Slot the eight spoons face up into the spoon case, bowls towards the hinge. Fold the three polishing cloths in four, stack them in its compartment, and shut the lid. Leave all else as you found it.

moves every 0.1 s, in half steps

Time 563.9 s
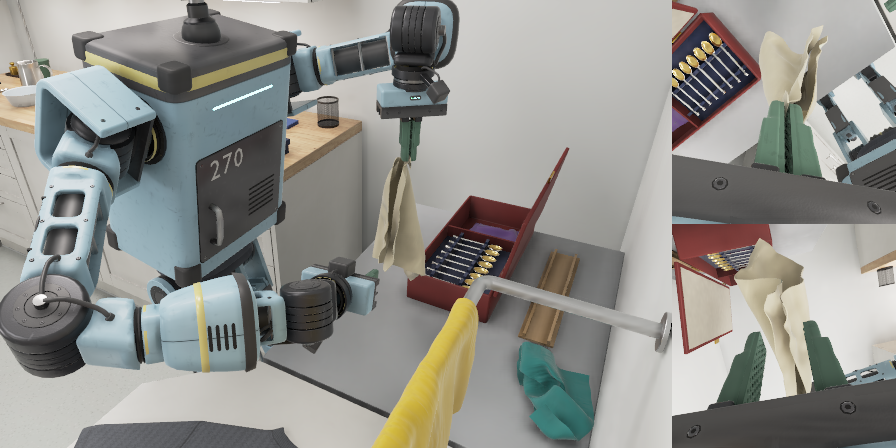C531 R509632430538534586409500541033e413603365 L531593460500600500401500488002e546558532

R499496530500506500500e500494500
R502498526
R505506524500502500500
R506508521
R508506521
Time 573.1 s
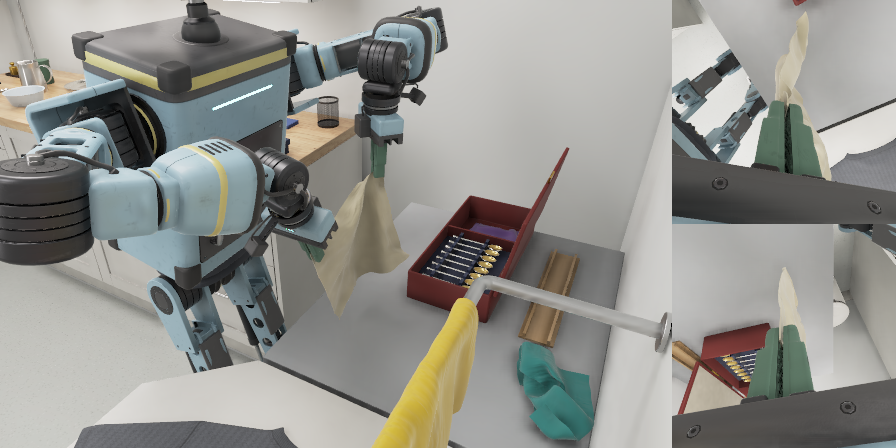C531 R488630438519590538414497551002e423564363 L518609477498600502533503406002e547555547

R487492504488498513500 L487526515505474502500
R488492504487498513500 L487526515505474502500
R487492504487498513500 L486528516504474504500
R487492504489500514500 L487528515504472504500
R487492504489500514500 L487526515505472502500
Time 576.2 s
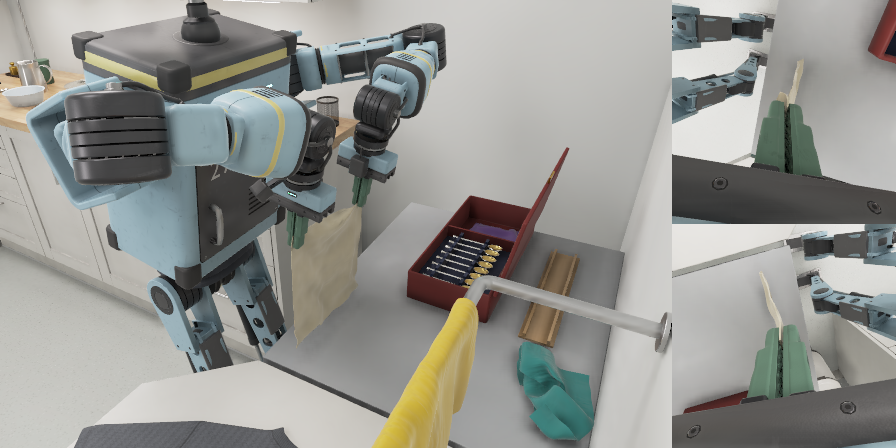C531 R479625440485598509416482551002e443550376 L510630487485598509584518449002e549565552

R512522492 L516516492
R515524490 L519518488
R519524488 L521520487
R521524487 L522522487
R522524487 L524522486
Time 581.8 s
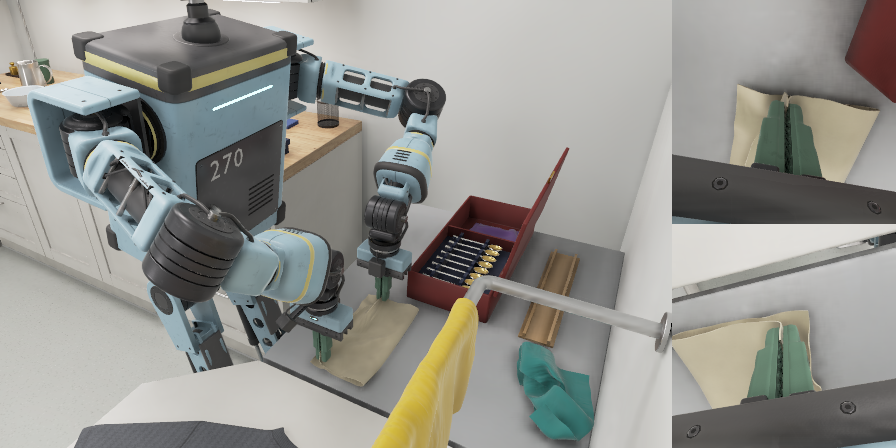C531 R489687433500600500414500551002e455588379 L523686478500600500586500449002e548595541

R496512502 L495510503
R496510502 L497510504
R498508501 L498508501
R500506500 L500506500
R500504500 L500504500
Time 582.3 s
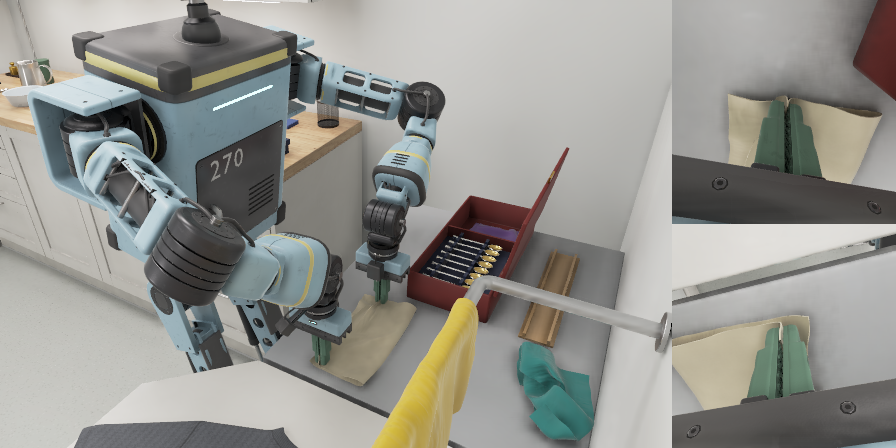C531 R488689433500600500414500551002e455590380 L522688478500600500586500449002e548596541

hold
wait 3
L498500501
R498500501 L497500499
R497500499 L496500500
R495500498 L494500501
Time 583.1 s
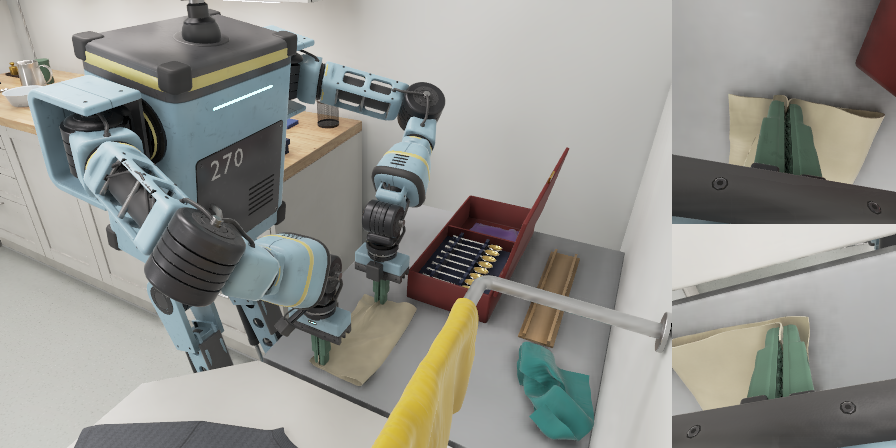C531 R488689433500600500414500551002e455590379 L522688478500600500586500449002e547597541

L496500500
R497500499500500500510 L497500499500500500510
R497500499500500500505 L496500502500500500505
R496500502 L495500503500500500509
R495500503500500500505 L495502503
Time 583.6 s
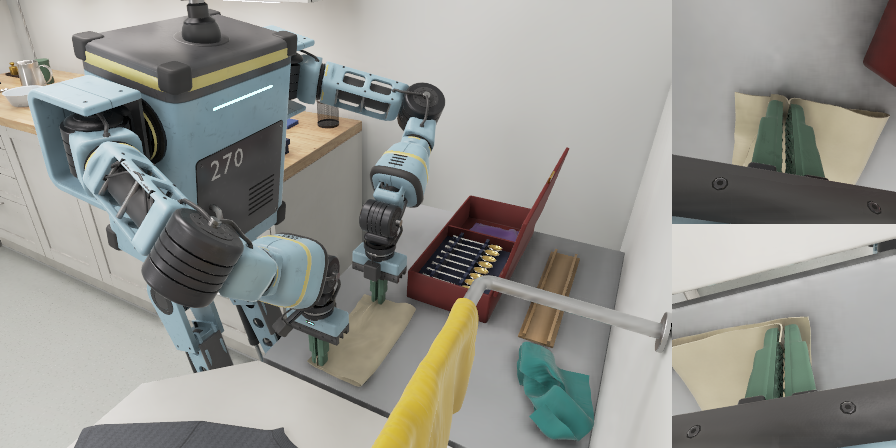C531 R487689433500600500414500551004e455590379 L521688479500600500586500448005e547597540

R494500505500500500514 L493502504500500500515
R493500504 L492500506
R493500504500500500507 L494500505500500500508
R493500504 L493500504
R496500504500500500507 L493500504500500500507
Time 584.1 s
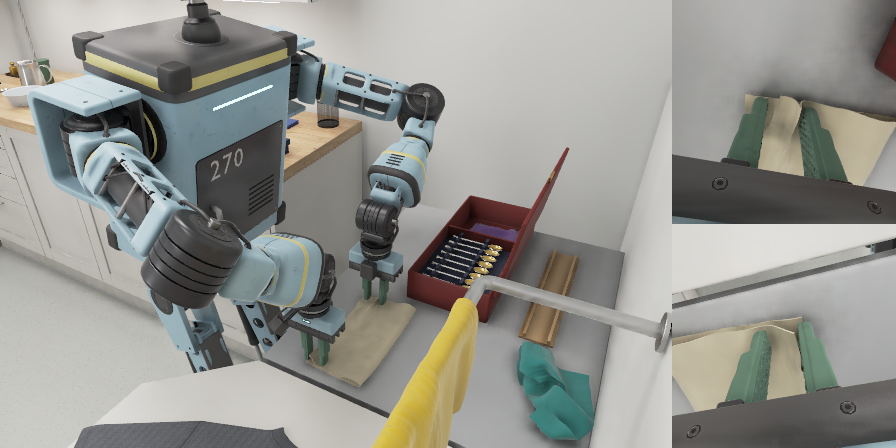C531 R485689434500600500414500551025e454590379 L519689480500600500586500448028e547597541

R496500504 L494500505
R495500503500500500503 L494500505500500500504
R495500503 L493500504
R496500502
R496500502 L498498501
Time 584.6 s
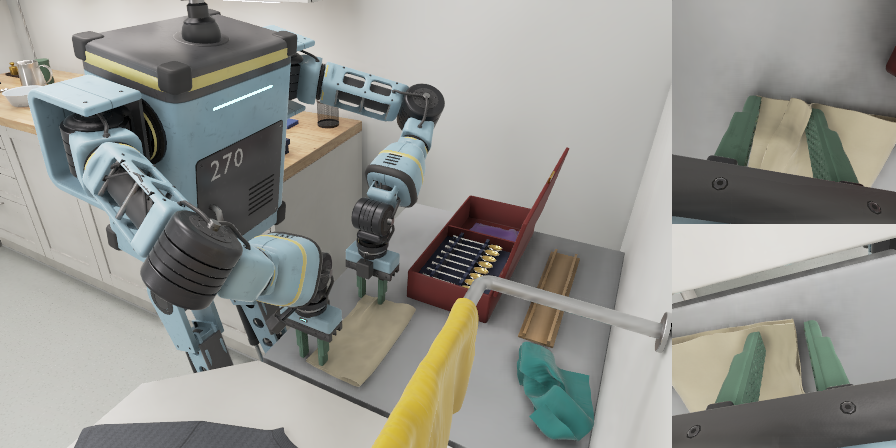C531 R484689435500600500414500551035e454590379 L517689481500600500586500448039e547598541

L500494500
R496498502 L500490500
R496496504 L500486500
R494496505 L500482500
R489498505 L502478499e504480500
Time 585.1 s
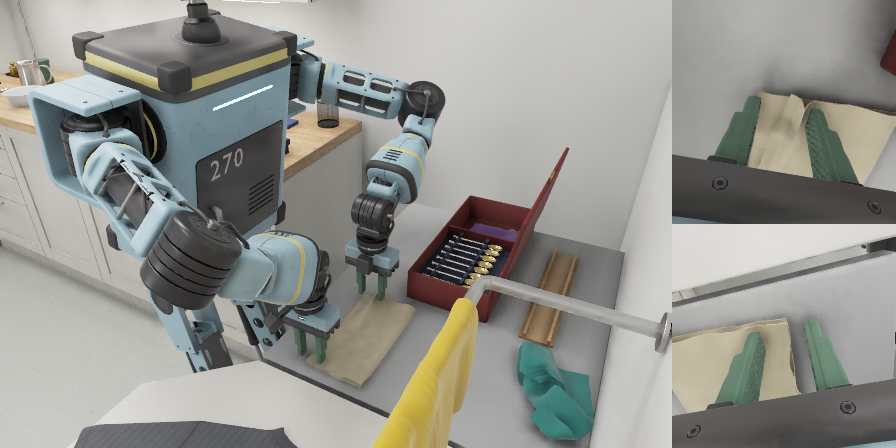C531 R483688436500600500414500551035e454590379 L517686481500600500586500448039e548596542

R487500506 L502472499
R488500508 L502468499
R488500508 L504466498
R488496508 L504464498
R489490505 L504466498
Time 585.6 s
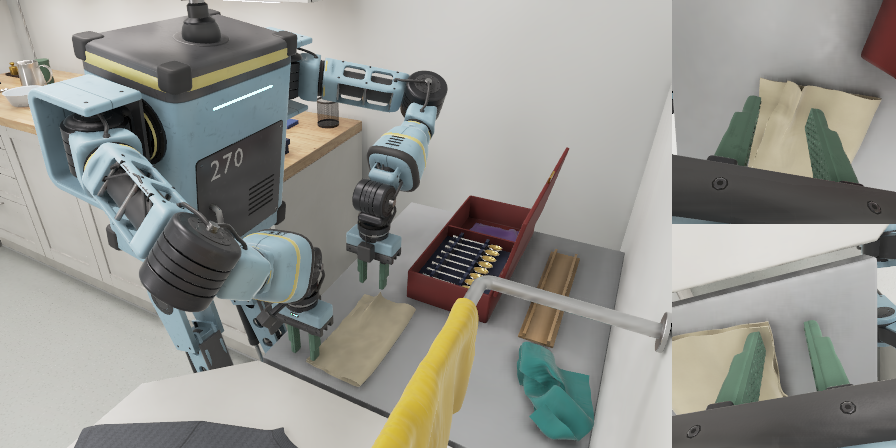C531 R479688438500600500414500551035e454591379 L518677481500600500586500448039e549590543

R493482504 L502470499
R496472502 L502478499
R498464501e500472496 L502484499
R500462500e500468496 L500492500
R501462502
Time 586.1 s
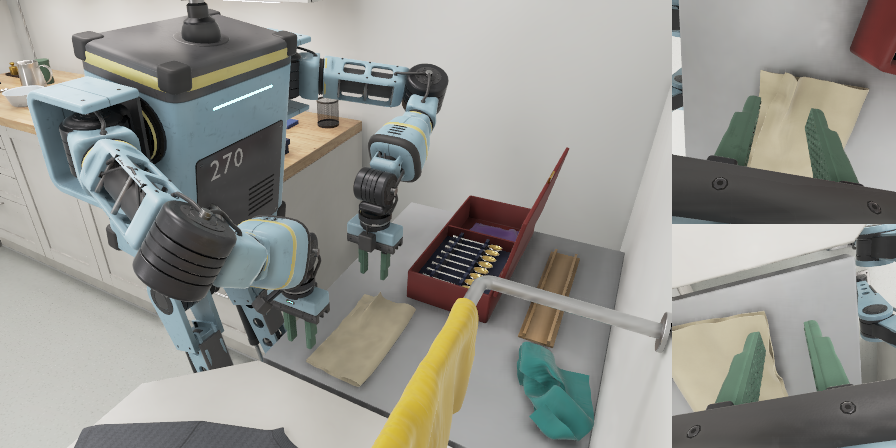C531 R478680439500600500414500551035e453585377 L518671480500600500586500448039e549587544

R501462502
R500464500
R499474498
R500484500
hold
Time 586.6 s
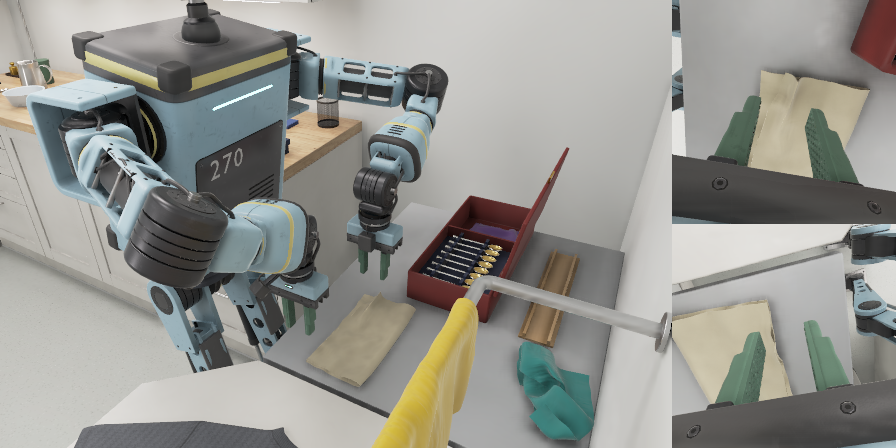C531 R478672439500600500414500551035e452580376 L518671480500600500586500448039e549587544

hold
R500500500
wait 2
R498496496 L503504496
R496490493 L506508495501500502491
R494482487 L510516493502500504500
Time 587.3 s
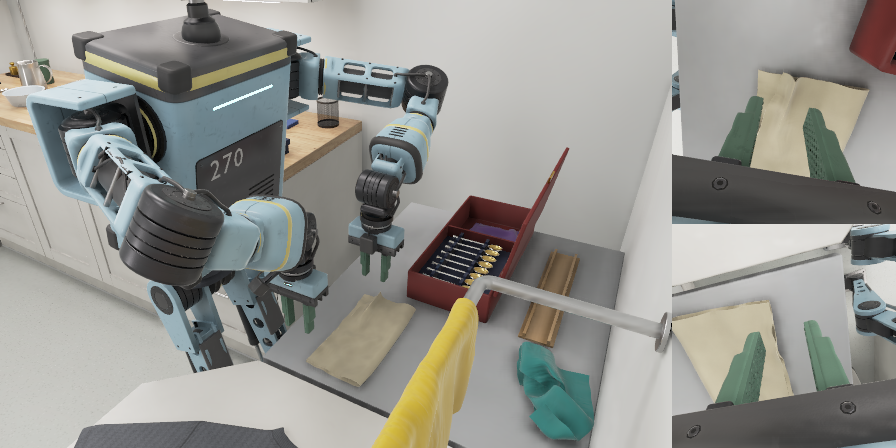C531 R478670438500600500414500551035e451579375 L519672480499600501586501448030e549587543

R490476480 L513522491502500504487
R489470474 L514526488502500504500
R487464469 L516528487503500505493
R481464462 L516528487503500505500
R477466458e445468474 L516526487502500504495
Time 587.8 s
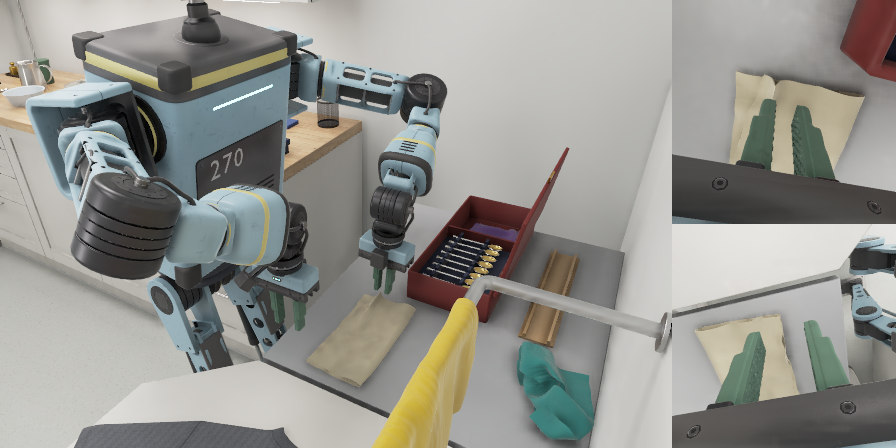C531 R474662430500600500414500551035e441572369 L523679477495600503586506449015e548592541

R474472453e440470474 L514526488502500504500
R471476447 L512524492502500504500
R466482445 L506524495
R464484442e406512473 L505518497e497504490
R461490439 L502518499
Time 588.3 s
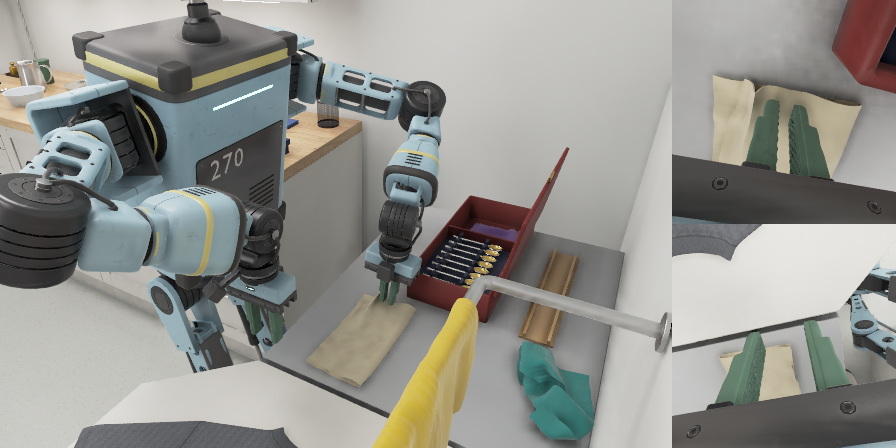C531 R465655414500600500414500551035e420569362 L526686475493600504585508449010e547595538

R460492437e401518485 L499514498
R461490439e400522492 L498512501
R459490440 L501508502
R461490439 L500506500
R461490439 L500504500500500500504
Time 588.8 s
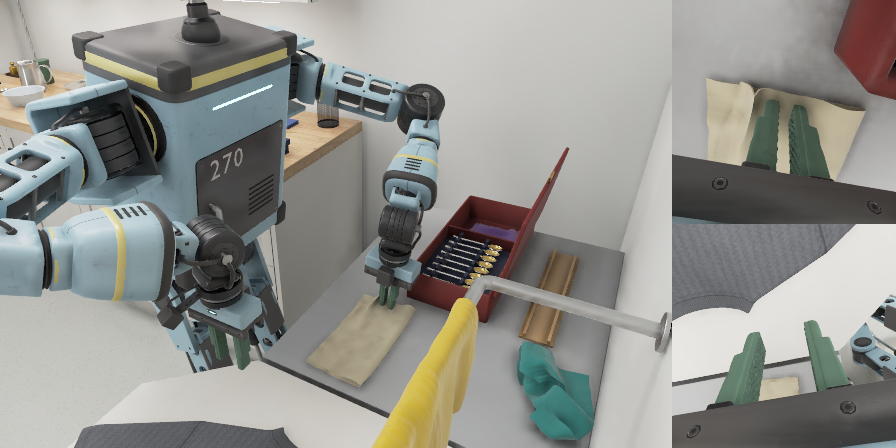C531 R454652397500600500414500551035e392573360 L525689475493600504585508449010e547597537

R462490443 L498502501
R466492445 L496502502499500498508
R472494453 L496502504498500496500
R477494462 L494502505498500496509
R485494474 L491502504498500496500
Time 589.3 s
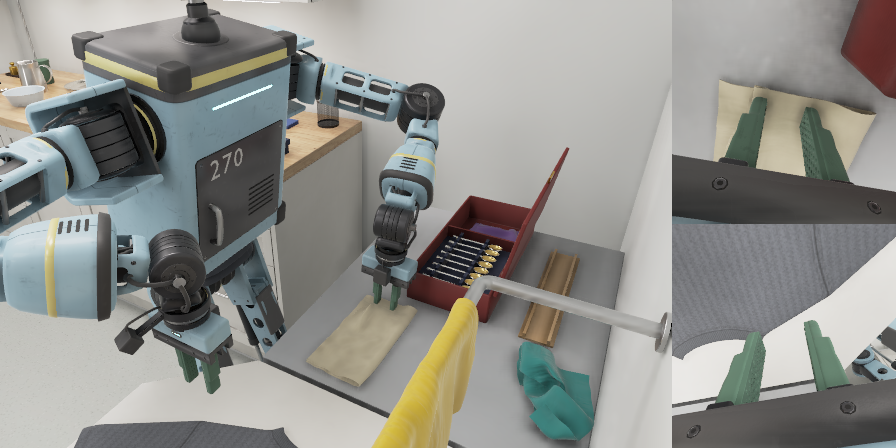C531 R446651385500600501414500551035e374577364 L524689476495600503585506448030e547597538

R490496485 L491502504499498498508
R496498493 L492502506499500498500
L494502505499500498508
L493502504
R500500500 L493502504500500500508
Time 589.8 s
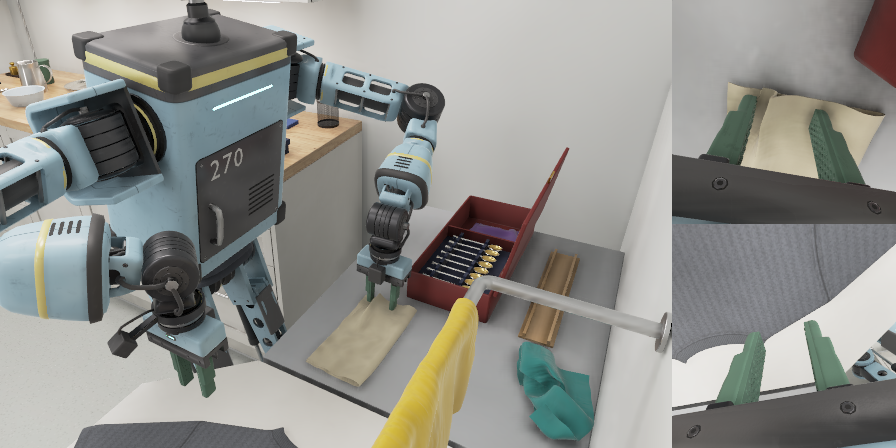C531 R445650383500600500414500551035e372577365 L522689477497600502586503449052e547597539

L492502506
L492502506499500498508
L492502506
L492502506500500500508
L492500506
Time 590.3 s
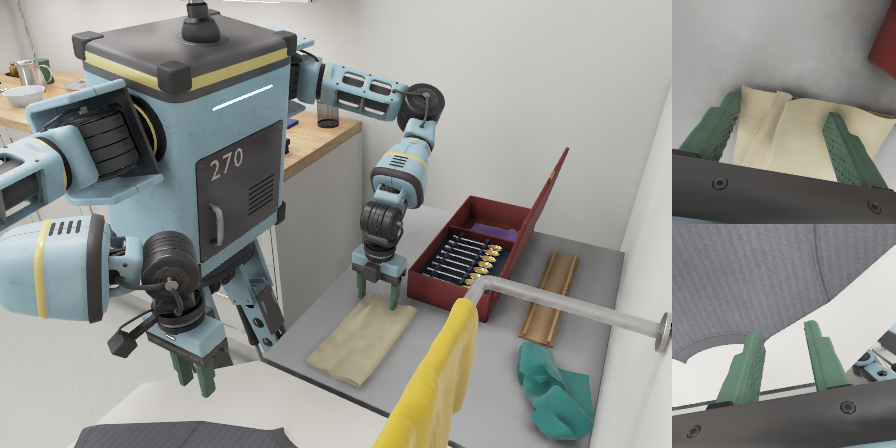C531 R445650383500600500414500551035e372577365 L520689478498600501586502449070e547597539

L492500506500500500508
L491502504
L493502504500500500504
L493500504
hold
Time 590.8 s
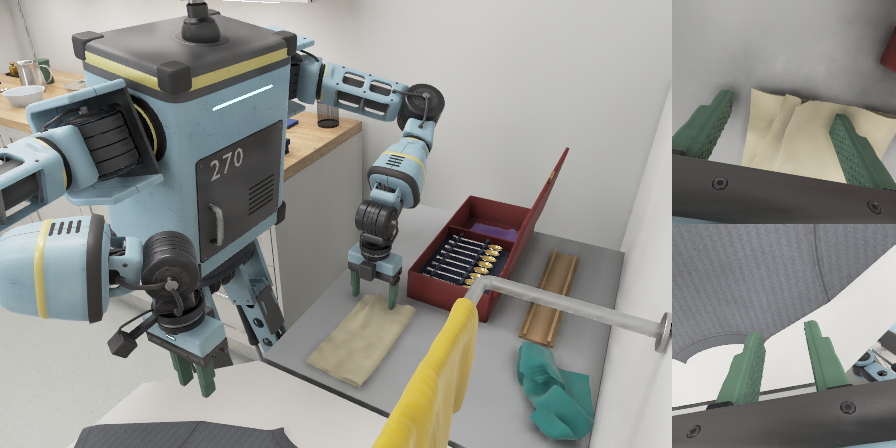C531 R445650383500600500414500551035e372577365 L518689479499600501586502449082e547597540

L498496501
L498492501
L500482500
L500476500
L500472500
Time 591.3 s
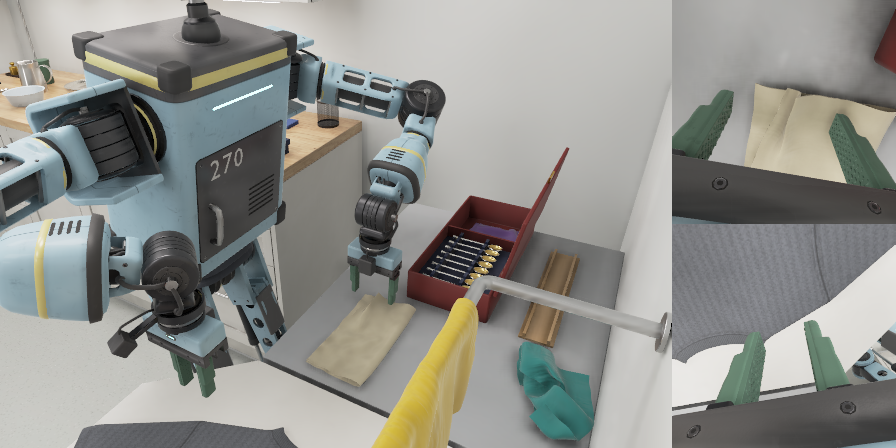C531 R445650383500600500414500551035e372577365 L518685480499600501586502449082e548596541

L500470500499500498500
L502470499
L502470499
L502472499e505478502
L498474501500500500500e504478500
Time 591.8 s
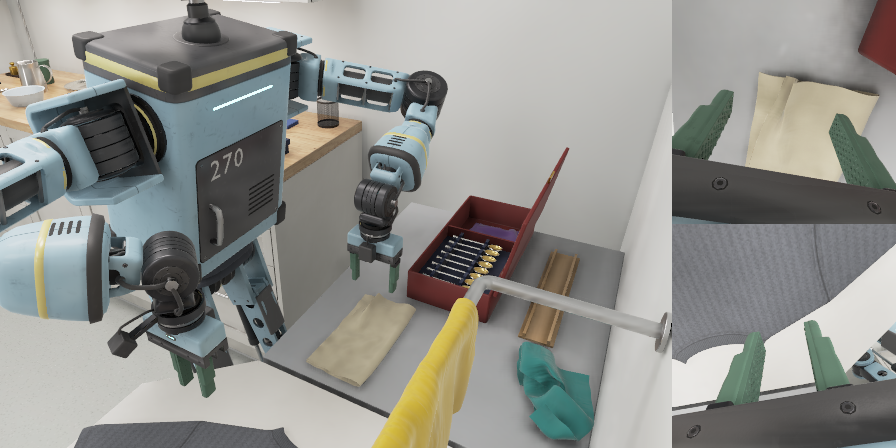C531 R445650383500600500414500551035e372577365 L518676479500600500586501449082e549590542

L500480500
R500500500 L500488500
L500494500
hold
hold
hold
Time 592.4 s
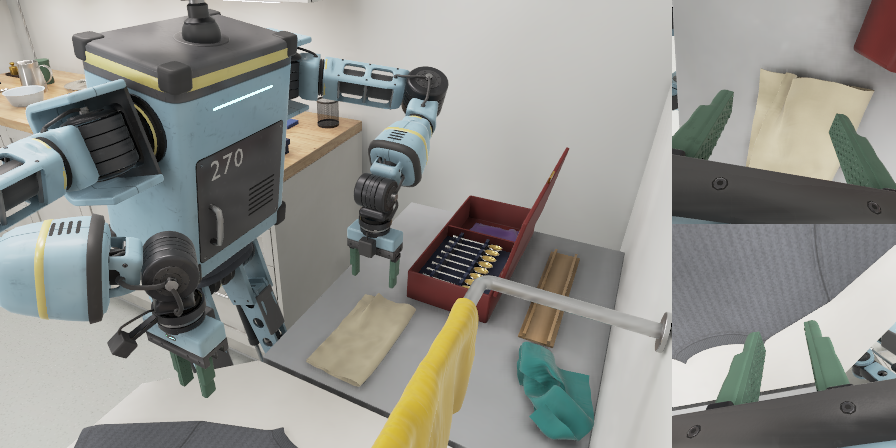C531 R445650383500600500414500551035e372577365 L518674480500600500586501449082e549588542

L500504500499500498497
L501508497
L503510496500500500487
L504514496500500500473
L504518496
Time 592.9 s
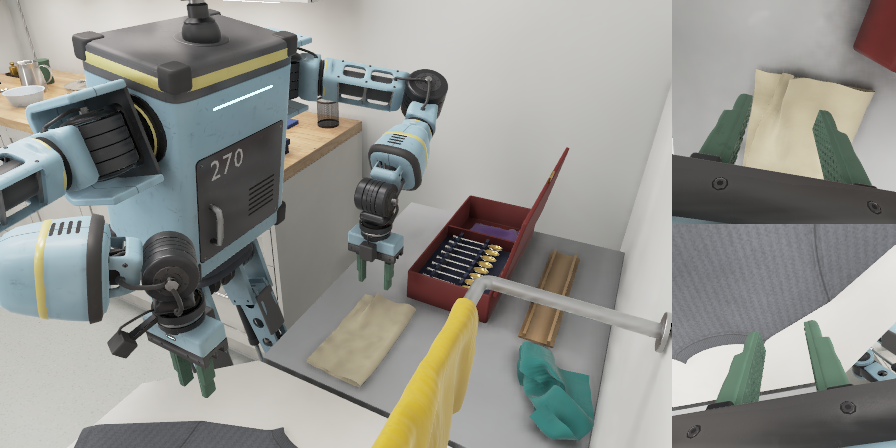C531 R445650383500600500414500551035e372577365 L518677479500600500586500449052e549590542

L504518496500500500486
L506518495
L506518495500500500486
L504518496
L504518494
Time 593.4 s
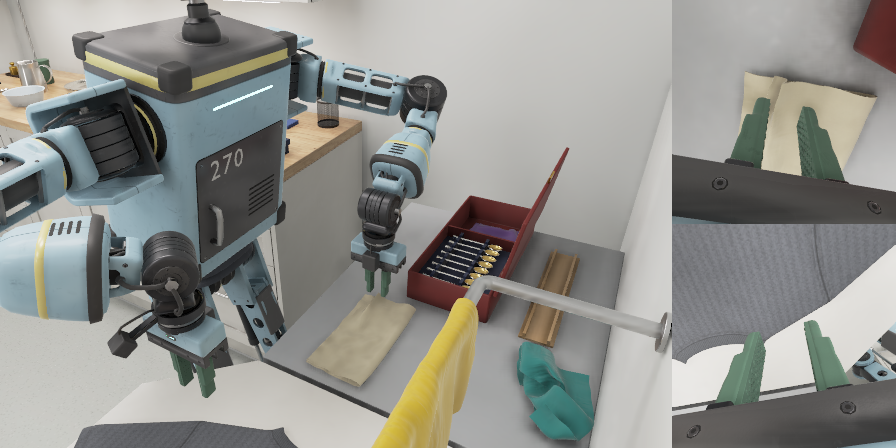C531 R445650383500600500414500551035e372577365 L520681477500600500586500449025e548593540

L503518496
L502518499
L502518499
L500518500
L500516500
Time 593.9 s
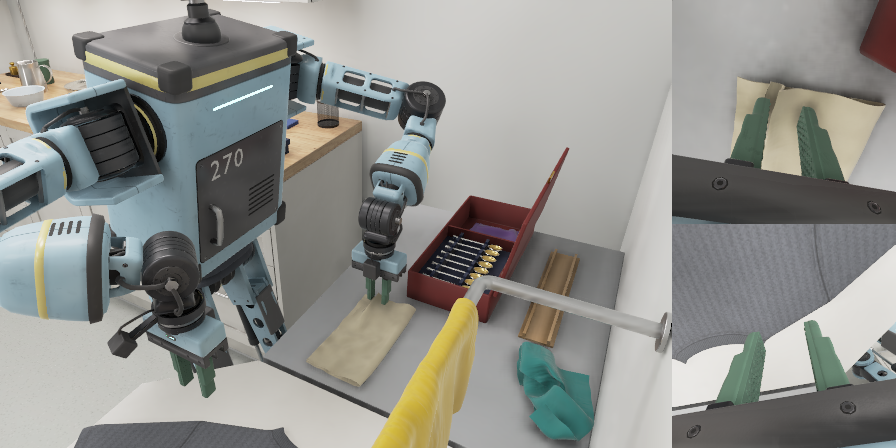C531 R445650383500600500414500551035e372577365 L520687477500600500586500449025e547596539

L500514500
L500510500
L500508500
L500506500500500500497
L500504500
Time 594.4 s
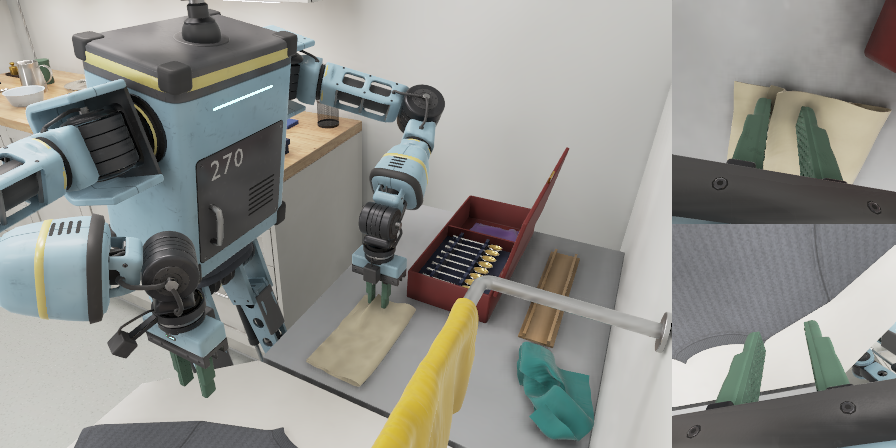C531 R445650383500600500414500551035e372577365 L520689477500600500586500449022e547598539

L498502501500500500503
L496502502500500500510
L496502502
L496502502500500500505
L496502504
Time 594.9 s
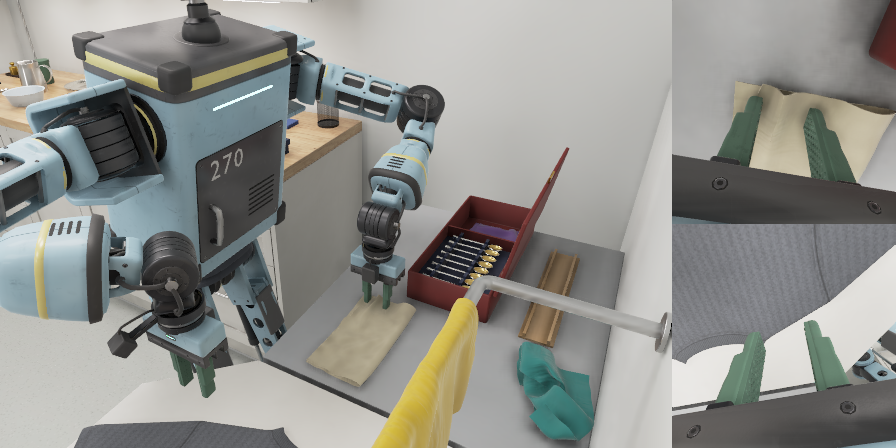C531 R445650383500600500414500551035e372577365 L520689477500600500586500449036e547598539

L496502504500500500505
L496502504
L495502503501500502505
L493502504
L496502504500500500505
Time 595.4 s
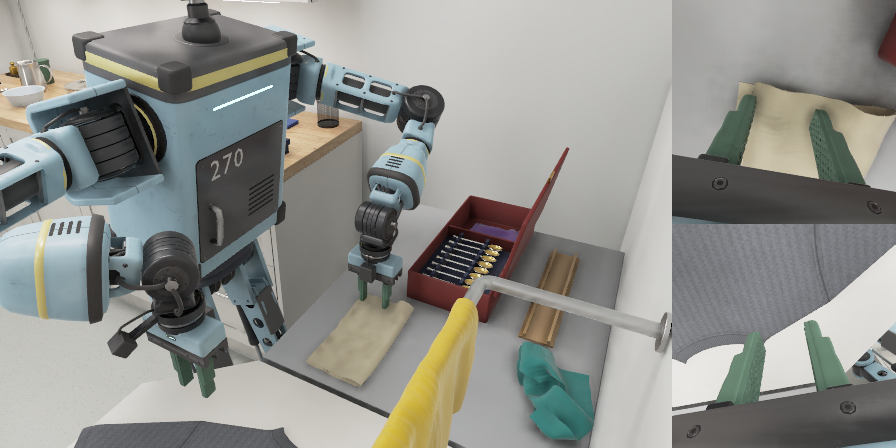C531 R445650383500600500414500551035e372577365 L518689478500600500586500448050e547598539

L496502504
L497502504
L497502504
L497500504
L498498501
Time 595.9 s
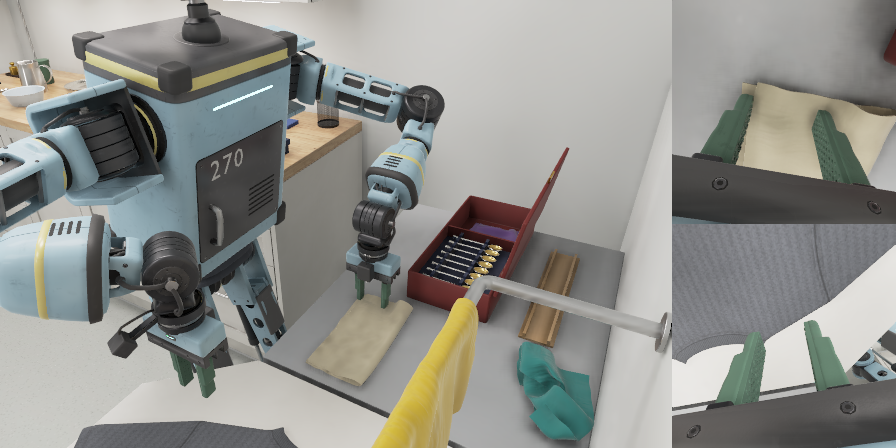C531 R445650383500600500414500551035e372577365 L517689479500600500586500449051e547598540

L500492500500500500503
L500482500500500500503e504484498
L500476500
L500472500
L502468499
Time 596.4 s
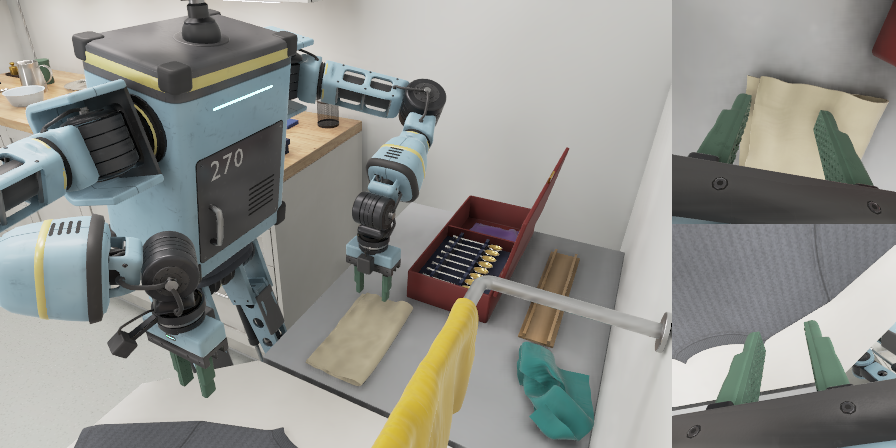C531 R445650383500600500414500551035e372577365 L517684479500600500586500448054e548595540

L500468500
L500468500
L500472500
L500474500
L500480500
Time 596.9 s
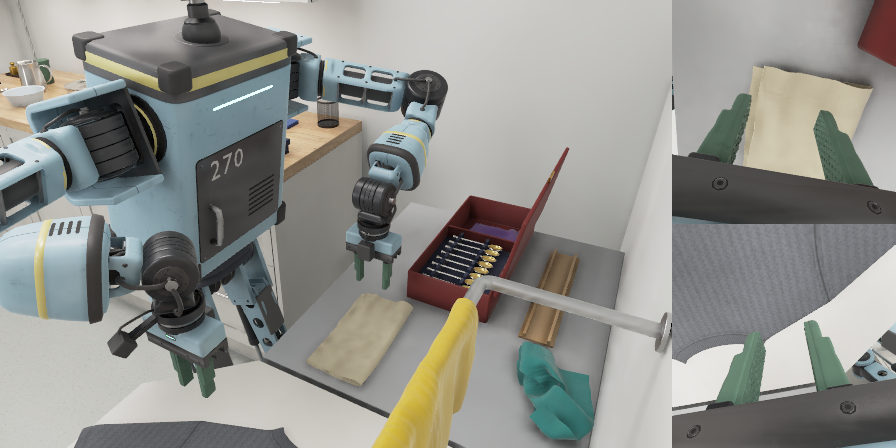C531 R445650383500600500414500551035e372577365 L517676479500600500586500449054e549590541

L500488500
hold
L500498500
hold
hold
L498500496500496500500
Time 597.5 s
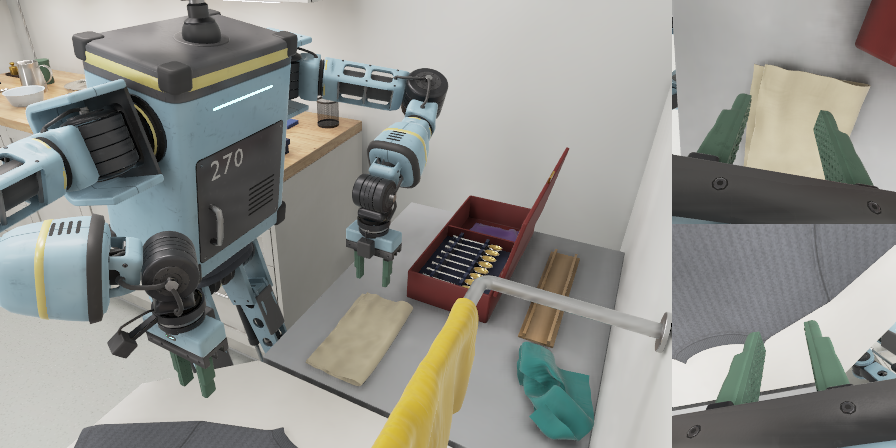C531 R445650383500600500414500551035e372577365 L517674479500600500586500449054e549589542

L497500490500492500500
L495500485500488500500
L493498481500484500497
L490496476500478500500
L488496470500472500500e494502470
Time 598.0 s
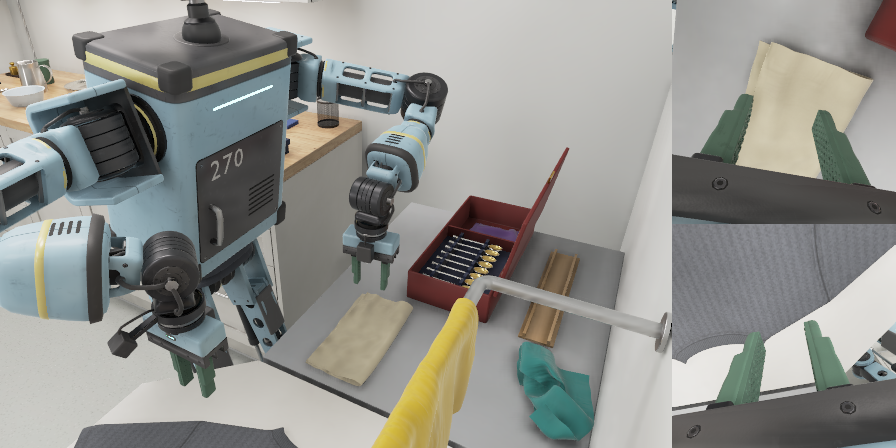C531 R445650383500600500414500551035e372577365 L515673473500600500593500464051e548590538

L486496467500470500500
L488496466500468500500
L488498466500468500500
L488496466499468498500
L485496465500468500500
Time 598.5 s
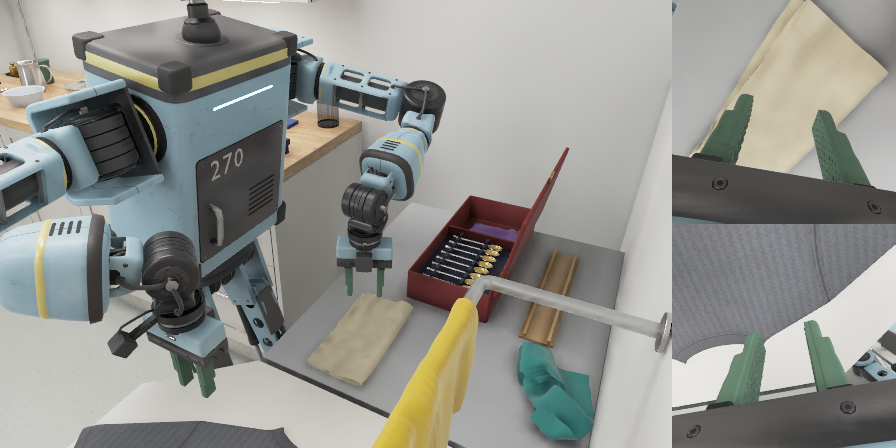C531 R445650383500600500414500551035e372577365 L512672464500600500600500494051e546592529

L487496464500470500500
L487496464500470500500
L487496464500468500500
L487496464499468498500
L486496467499468498500e487500469
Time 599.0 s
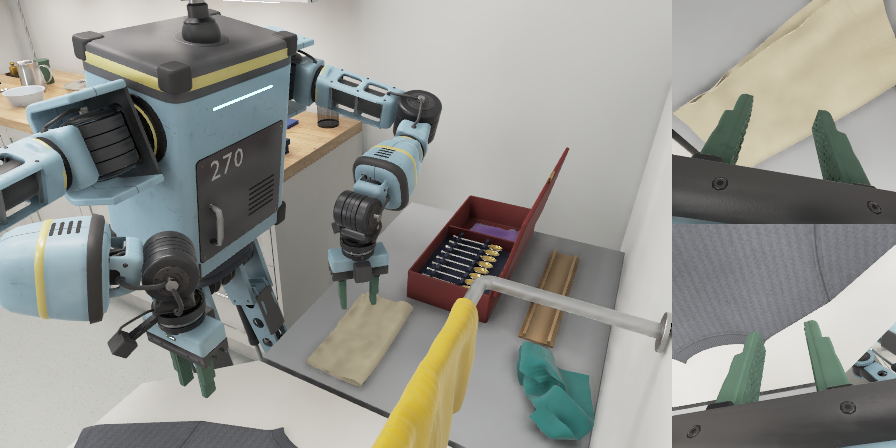C531 R445650383500600500414500551035e372577365 L508671454500600500597500524051e542595520

L486498467500468500500
L488500466500470500500
L486504467500472500500
L488506468500472500500
L488510470500472500500
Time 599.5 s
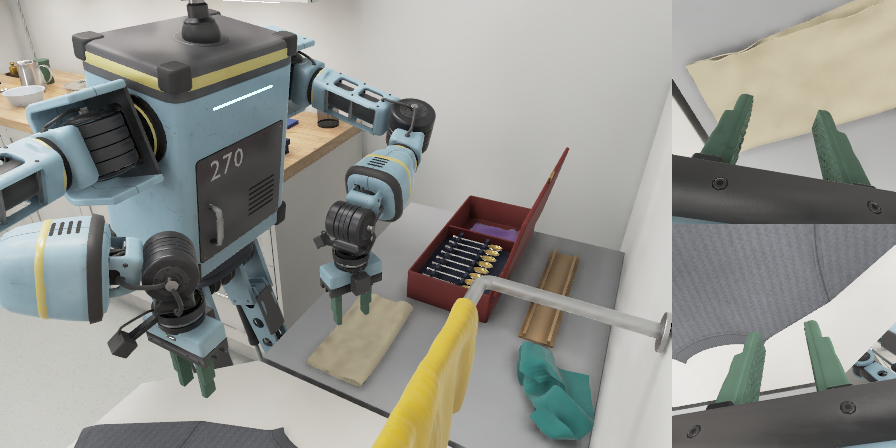C531 R445650383500600500414500551035e372577365 L505672446500600501588500548051e538597512

L488512470499472498500
L487514469499472498500
L487514469498472501500
L488514470498472501500
L488514470500474500500
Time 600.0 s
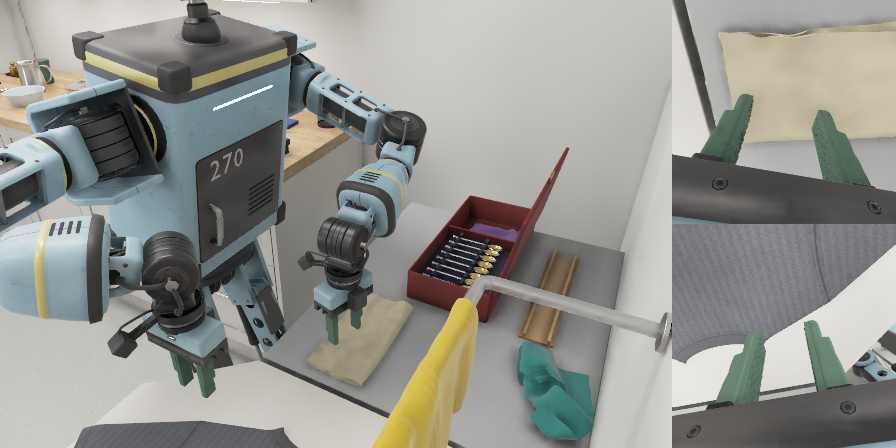C531 R445650383500600500414500551035e372577365 L501676437500600500569500572051e532602505

L488514470500474500500e478506473
L488512472499476498500
L491508478499478498500
L492508484500482500500
L496506487500488500500
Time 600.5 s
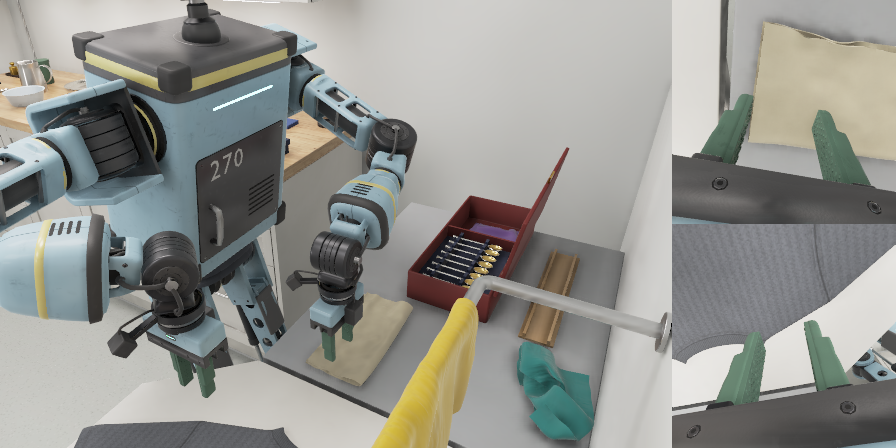C531 R445650383500600500414500551035e372577365 L498679430500600500553500585051e526604499

L497504490500494500500
hold
hold
hold
L500506500
L499514498
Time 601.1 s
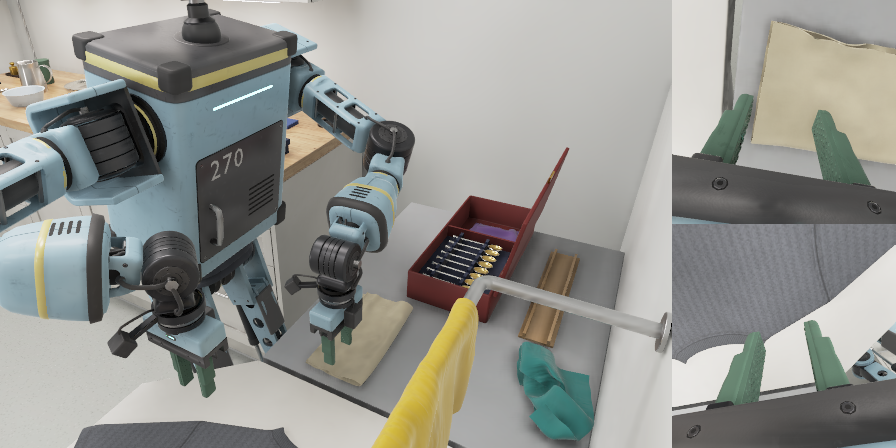C531 R445650383500600500414500551035e372577365 L498680429500600500552500586051e525605498

L497522495504500498500
L499528494
L497530495503500496500
L499528498
L501520497
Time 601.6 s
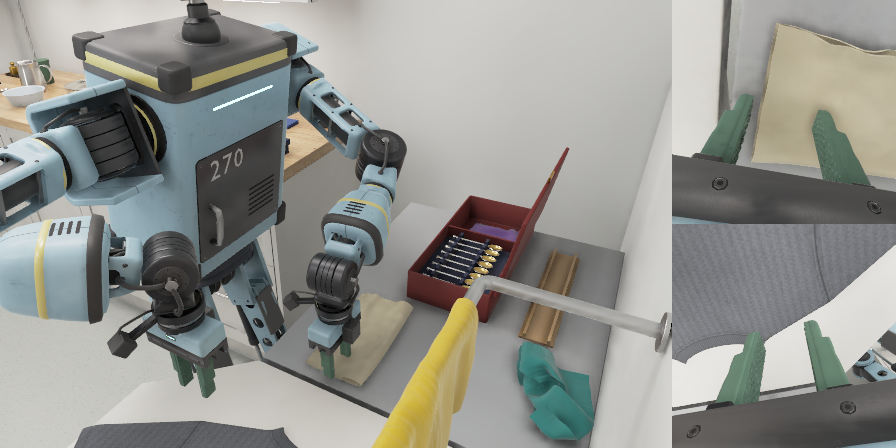C531 R445650383500600500414500551035e372577365 L497687428502600503551497586051e521608496

L499514498
L499510498
L500508500
hold
L501502502500500500496
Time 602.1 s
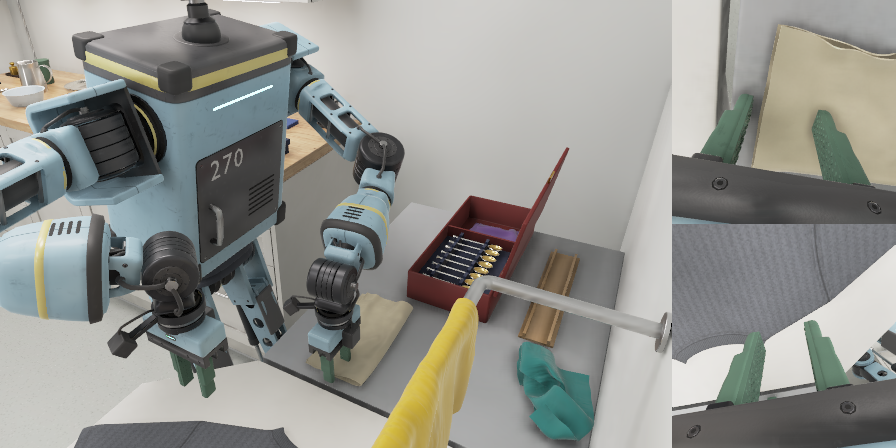C531 R445650383500600500414500551035e372577365 L497689428502600503551497586051e520610495

hold
L501502502500500500493
L502500504
L503500505502500499494
L504500504
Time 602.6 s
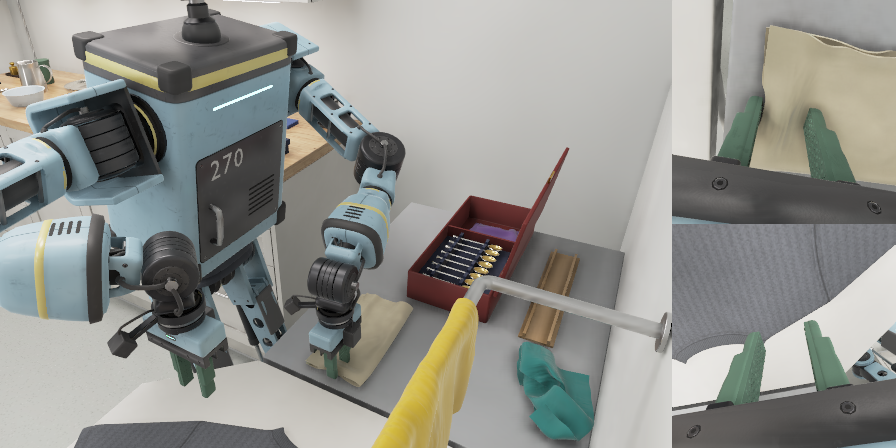C531 R445650383500600500414500551035e372577365 L498690429502600503551496586036e520610496

L504500504502500499495
L503500505
L502500504500500500495
L502500504
L503500505502500499495
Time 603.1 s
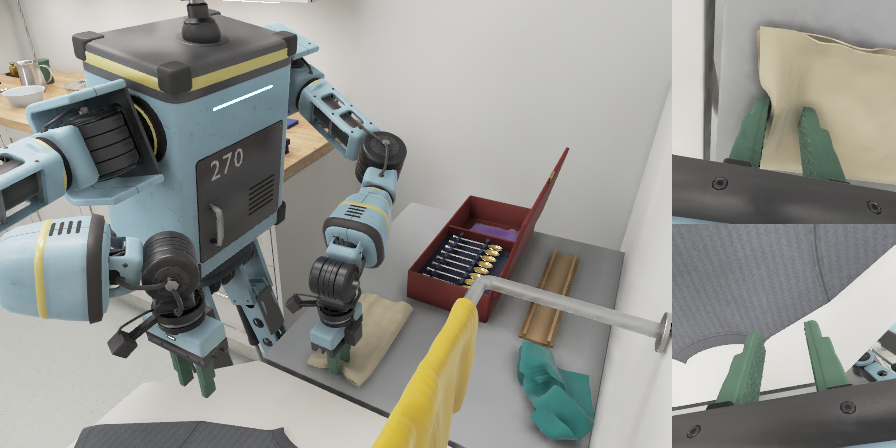C531 R445650383500600500414500551035e372577365 L499689430503600504551495586021e521610497

L504502504
L504502504502500499495
L503500505502500499500
L503500505504500498495
L503500505504500498500
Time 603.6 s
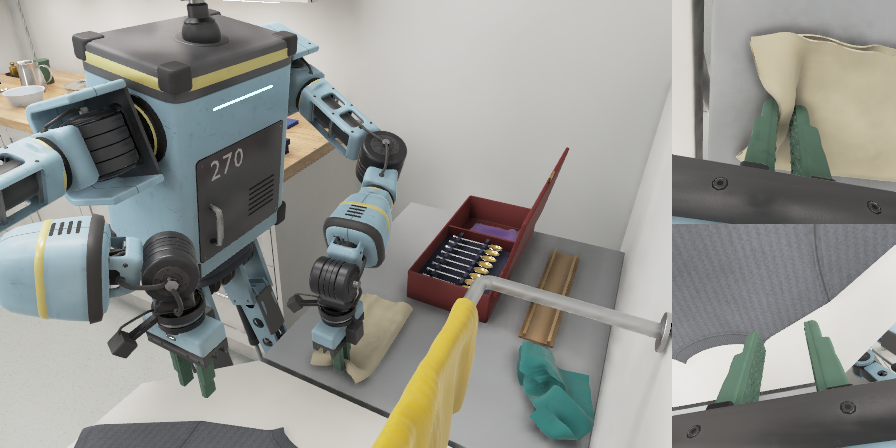C531 R445650383500600500414500551035e372577365 L500689432504600507551492585012e521610497

L503502505504500498496
L503500505504500498500
L504500504505500497497
L504500503
L501500502504500498500
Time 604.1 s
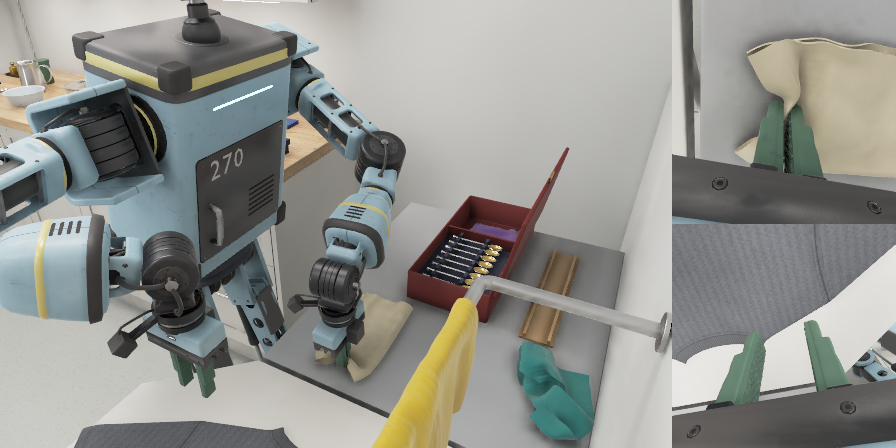C531 R445650383500600500414500551035e372577365 L500689433506599510551488585003e520609496

L501500502
hold
hold
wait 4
L501498502498500501500
L501496502496500502500
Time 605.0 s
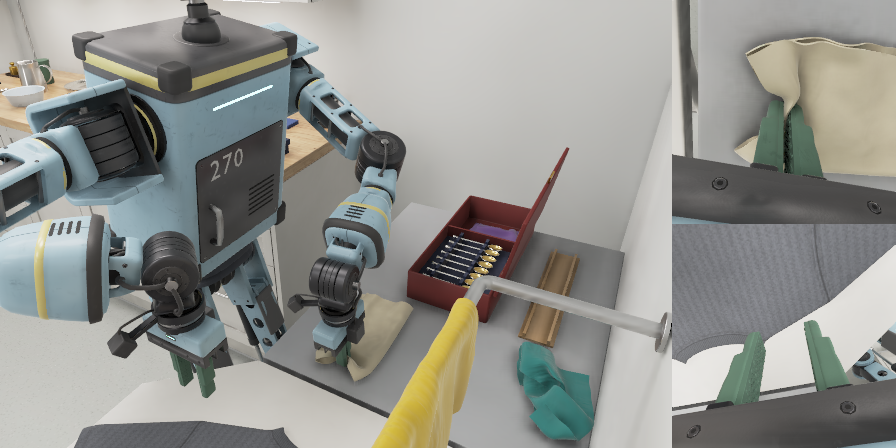C531 R445650383500600500414500551035e372577365 L501689433506599510551488585003e521609496

L501490502495500503500
L501486502495500503500e516488510
L502484504493500504500e520486513
L501484502494500505500
L501482502494500505500
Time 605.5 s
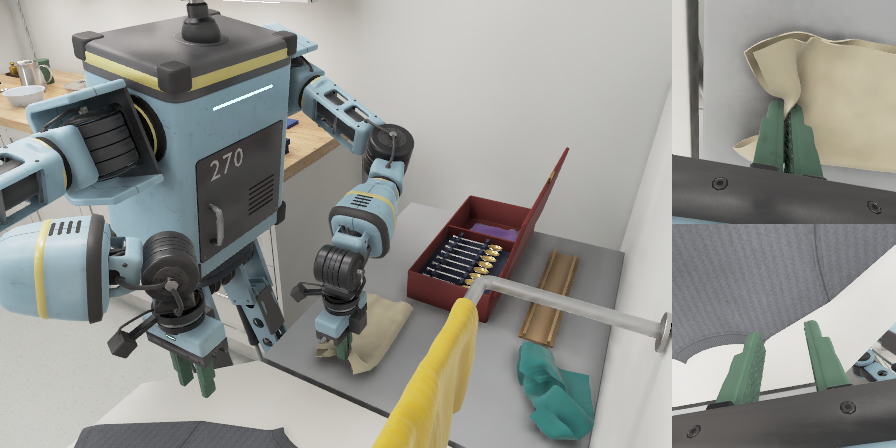C531 R445650383500600500414500551035e372577365 L501685433502600504551496586003e525607499

L502482504494500505500
L502480504495500503500
L502476504496500502500
L502472504
L504472503
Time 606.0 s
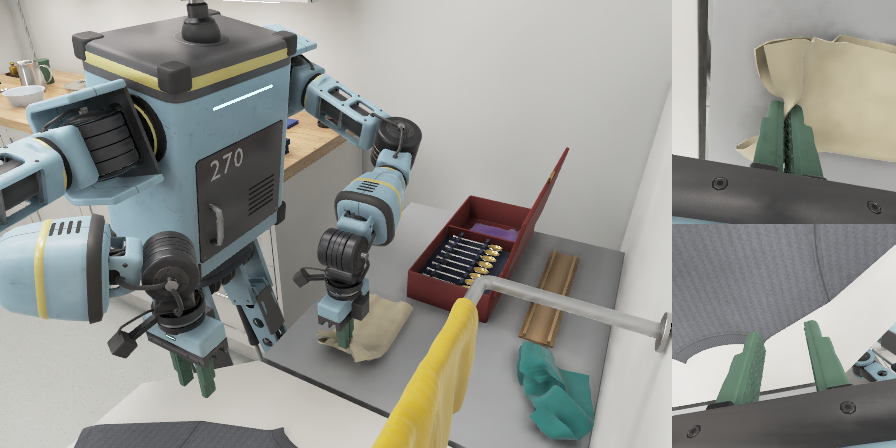C531 R445650383500600500414500551035e372577365 L501678434500600500552500586003e529604503

L502472504
L502474504
L502480504
L501486502
hold
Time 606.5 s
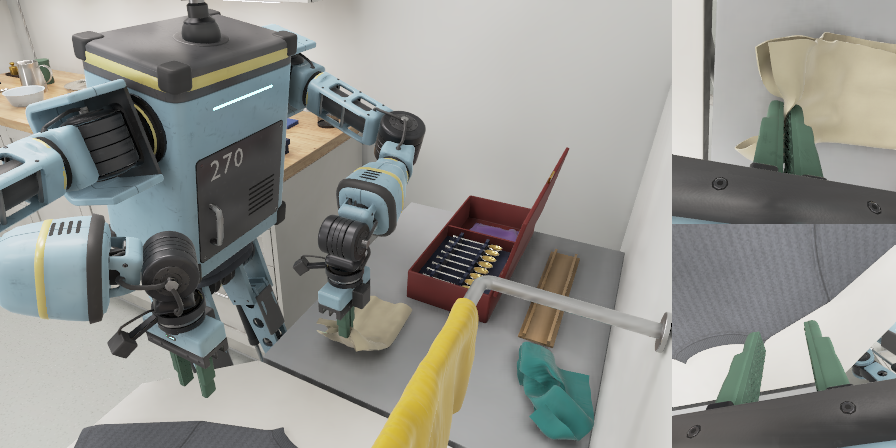C531 R445650383500600500414500551035e372577365 L502673435500600500552500586003e531601504

hold
hold
hold
L501496502
L502492504
L503484505
